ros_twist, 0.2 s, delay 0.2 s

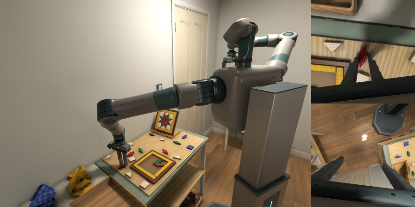R 489 -409 532, 0 0 -100, 0 100 0, 128. L 443 594 30, 0 0 -100, 77 64 0, 30. Base. Camera -470 687 763, 88 -36 -32, -39 -92 -6

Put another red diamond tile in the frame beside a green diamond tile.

right_twist: {linear: {x: 0.000, y: 0.000, z: 0.000}, angular: {x: 0.00, y: 0.00, z: 0.00}}
right_gripper: {position: 0.128}
left_twist: {linear: {x: -0.021, y: -0.101, z: 0.117}, angular: {x: 0.00, y: -0.01, z: 0.23}}
left_gripper: {position: 0.000}
cmd_vel: {linear: {x: 0.000, y: 0.000}, angular: {z: 0.00}}
